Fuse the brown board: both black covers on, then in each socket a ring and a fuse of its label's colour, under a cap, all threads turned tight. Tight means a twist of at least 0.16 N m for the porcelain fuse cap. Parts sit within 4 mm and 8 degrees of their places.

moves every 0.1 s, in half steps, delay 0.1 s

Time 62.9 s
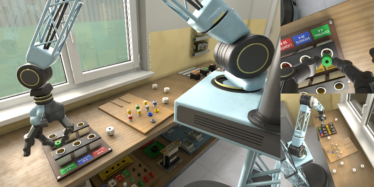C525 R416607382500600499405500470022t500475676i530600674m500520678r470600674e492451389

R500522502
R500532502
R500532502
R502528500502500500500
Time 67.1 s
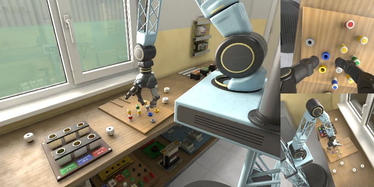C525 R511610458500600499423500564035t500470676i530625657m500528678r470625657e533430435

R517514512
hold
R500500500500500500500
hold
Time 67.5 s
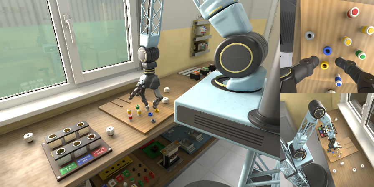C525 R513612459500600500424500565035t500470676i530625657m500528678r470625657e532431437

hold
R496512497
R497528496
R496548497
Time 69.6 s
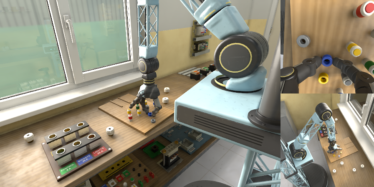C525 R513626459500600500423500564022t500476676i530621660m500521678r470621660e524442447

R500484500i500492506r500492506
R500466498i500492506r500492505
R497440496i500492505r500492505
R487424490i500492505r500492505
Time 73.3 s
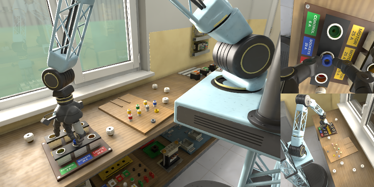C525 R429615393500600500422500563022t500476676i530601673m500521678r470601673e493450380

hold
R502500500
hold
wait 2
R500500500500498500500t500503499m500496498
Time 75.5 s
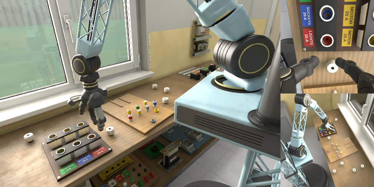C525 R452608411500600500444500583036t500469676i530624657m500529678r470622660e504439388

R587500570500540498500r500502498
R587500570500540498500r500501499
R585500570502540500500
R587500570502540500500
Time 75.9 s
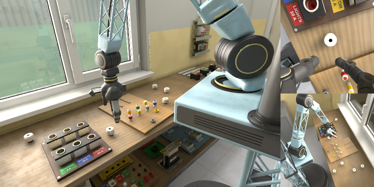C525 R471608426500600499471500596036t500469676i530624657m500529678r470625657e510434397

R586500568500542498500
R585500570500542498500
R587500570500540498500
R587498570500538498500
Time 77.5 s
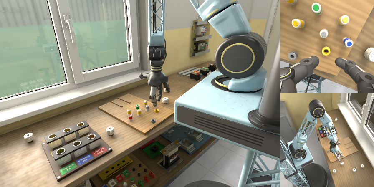C525 R523612468500600500545500590036t500470676i530624657m500529678r470625657e530432436

R495528493
R497548496
R498558498
R500550498
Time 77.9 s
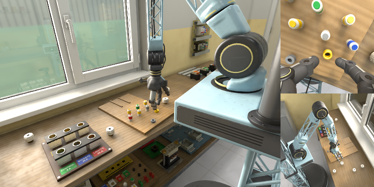C525 R523619467501600500544500590036t500470676i530624657m500529678r470625657e528436441

R498534498
R500518498
R500506500
hold
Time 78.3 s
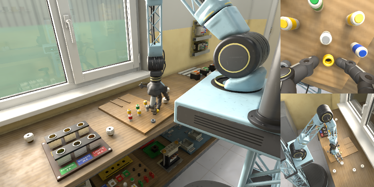C525 R523626467501600500544500590036t500469676i530624657m500528678r470625657e528442451

hold
R500500502t500504500m500496500
R500500502500498500500t500505500m500494500
Rt500505500
Rt500505500m500494500
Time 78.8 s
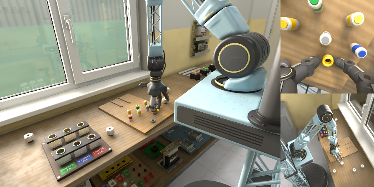C525 R522626467500600500544500590029t500473676i530624657m500525678r470625657e528442451

Rt500505500m500494500
Rt500505500i500501500m500494500
Rt500501499m500498499
R500502500t500503498i500498502m500494497r500497503
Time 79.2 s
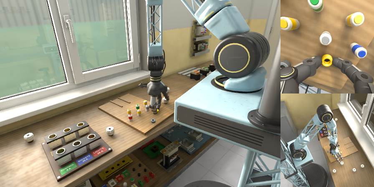C525 R522626467500600500544500590021t500476676i530626656m500521679r470625657e528442451

Rt500505498i500493506m500492497r500493506
Ri500493506
R500498500i500492506r500492506
R500482500i500492506r500492506
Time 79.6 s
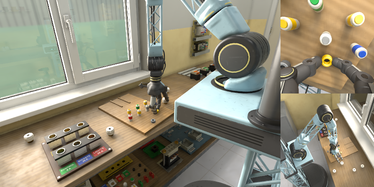C525 R522626467500600500544500590020t500476676i530620661m500520678r470619662e528442452

R498462500i500492506r500492506
R491434495i500492505r500492505
R475418489i500492505r500492505e511440405
R445432474i500492505r500494504e506454412
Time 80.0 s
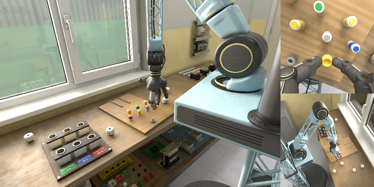C525 R520613466500600500544500590020t500476676i530608669m500520678r470608670e529433437

R418458463500498500500i500492505r500493504e484478425
R401482454e463496432
R399492452r500497501
R399498452r500498501
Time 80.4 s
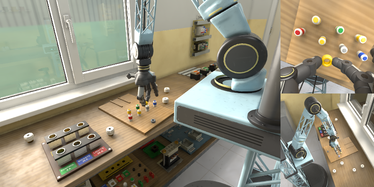C525 R501607457500600500543500590020t500476676i530601674m500520678r470601673e523431422

R397500452
R398500450
R398500450
R398500450
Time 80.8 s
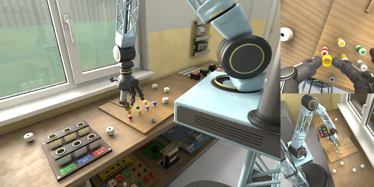C525 R482607448501600500543500590020t500476676i530601674m500520678r470600674e515433412

R398500450
R397500452500498502500
R397500452
R397500452
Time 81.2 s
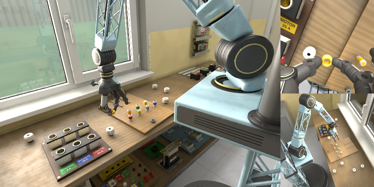C525 R460607437500600500542500591020t500476676i530601674m500520678r470600674e506438400

R398500450
R397500452
R397500452
R397500452
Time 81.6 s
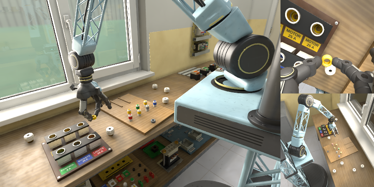C525 R438607427500600500542500591020t500476676i530601674m500520678r470600674e497445390

R398500450500498502500
R398502450
R397502452
R401500454
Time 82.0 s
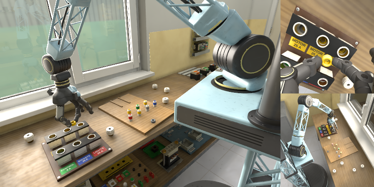C525 R416607416501600500542500591020t500476676i530601674m500520678r470600674e489455382

R407500455
R426500466
R449500477
R475498489
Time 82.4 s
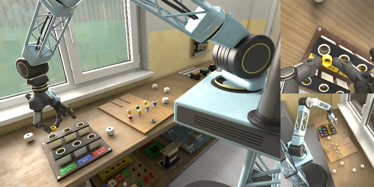C525 R398607408501600500542500591020t500476676i530601674m500520678r470600674e482465377

hold
R500500500
hold
hold
R502508502
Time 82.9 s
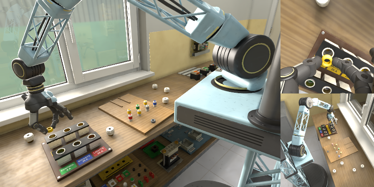C525 R395607407500600500542500591020t500476676i530601674m500520678r470600674e481467376

R501520504
R501530504
R500534502
R500528500
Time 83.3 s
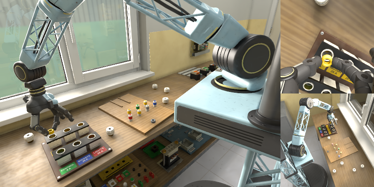C525 R396611407500600500542500591020t500476676i530601674m500520678r470600674e480469377

R502522500
R502510500
hold
hold
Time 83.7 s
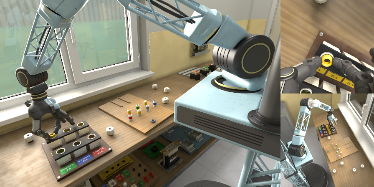C525 R396616408500600500542500591020t500476676i530601674m500520678r470600674e478471377

R500500500500498500500t500504499m500494498
R500500500500496500500t500501499m500498499
Rt500499500m500501500
hold
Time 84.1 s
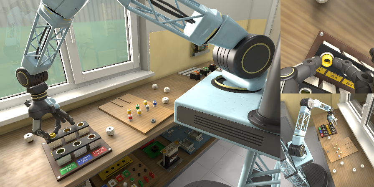C525 R396616408500600500540500592021t500476676i530601674m500520678r470600674e478471378

Rt500499500m500501500
Rt500499500m500501500
Rt500497500m500503500
R502496500t500497500m500503500
R505482505t500498500i500503498m500503500r500503498
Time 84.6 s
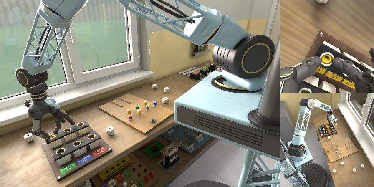C525 R396616408500600500540500592025t500474676i530601674m500522678r470600674e478471378

R515468510i500513492m500502500r500513492
R540464530i500516490r500516490
R566468547i500516489r500518488
R583476562i500512490r500513490
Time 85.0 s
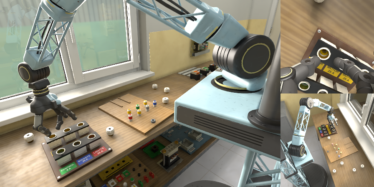C525 R400611410500600500540500592029t500472676i530611668m500525678r470610668e481466379

R590486565i500508493r500508493
R592496567i500506495
R592498567500498498500r500505496
R594498567r500505496
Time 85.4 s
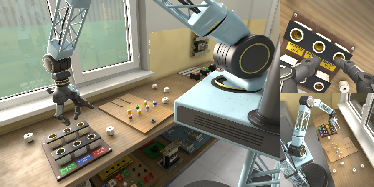C525 R418608424499600500540501592030t500472676i530623658m500525678r470619662e489455387

R594498567
R592500567r500503497
R592500567
R592500565
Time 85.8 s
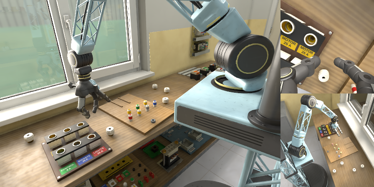C525 R440608440499600500539500592030t500472676i530625657m500525678r470624658e498446400

R592498565
R592500567
R592500567500498498500
R592500567
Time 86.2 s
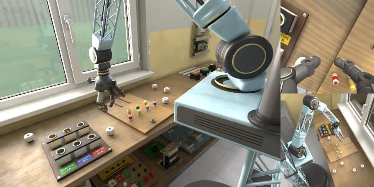C525 R458607452499600500539500592030t500472676i530625657m500525678r470624657e504442409

R592498567
R592500567500500500500
R592500565
R592500565
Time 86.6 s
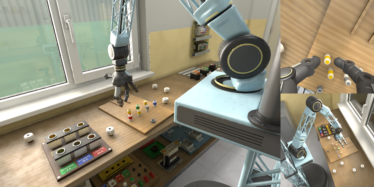C525 R478608466500600500538500593030t500472676i530625657m500525678r470624657e512438421

R592500567
R590504565
R583504560
R563508545
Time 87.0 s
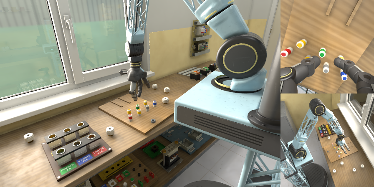C525 R497608480499600500538501593030t500472676i530625657m500525678r470624657e522436434

R540508530
R518506513
R506502503
hold
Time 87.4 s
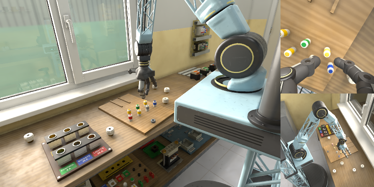C525 R507609487500600500538501593030t500472676i530625657m500525678r470624657e527437440

hold
R500512498500498500500
R499524496
R498538498
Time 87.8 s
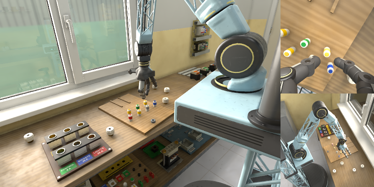C525 R507611487500600500537500593030t500472676i530625657m500525678r470624657e525438442

R500546500
R502542498
R500530498
R500514498
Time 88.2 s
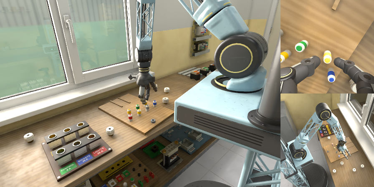C525 R507619487500600499537500593030t500472676i530625657m500525678r470624657e523443447

hold
hold
R498498502t500502500m500498500
R498498502500498500500t500505500m500495500
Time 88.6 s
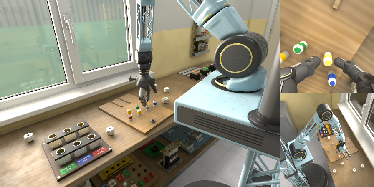C525 R507621487500600500537500593030t500472676i530625657m500525678r470624657e523444448

Rm500495500
Rt500505500m500495500
Rt500505500m500495500
Rt500505500m500495500
